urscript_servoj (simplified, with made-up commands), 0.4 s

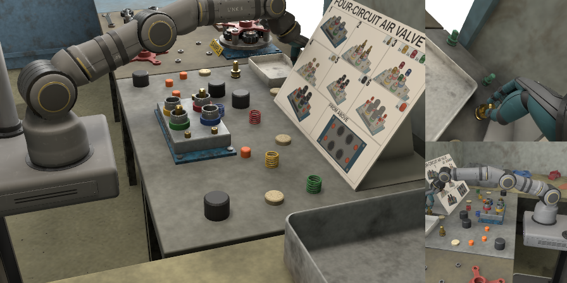R joints -16 65 -8 29 -6 51 21, 713 139 60, 0 0 -100, 100 -8 0, 8, tips 12 26 104, 21 45 106, 5 48 105. Torso joints 509. Base. Camera 146 -1028 562, 22 84 -49, 96 -27 -2
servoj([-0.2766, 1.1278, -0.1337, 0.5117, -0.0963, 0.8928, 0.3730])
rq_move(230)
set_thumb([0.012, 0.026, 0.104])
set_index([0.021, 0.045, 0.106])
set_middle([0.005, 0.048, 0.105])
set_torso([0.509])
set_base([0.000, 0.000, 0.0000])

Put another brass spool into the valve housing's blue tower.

servoj([-0.2838, 0.7153, -0.0810, 1.0397, -0.0844, 0.7547, 0.2313])
rq_move(255)
set_thumb([0.015, 0.040, 0.100])
set_index([0.018, 0.037, 0.103])
set_middle([0.005, 0.043, 0.103])
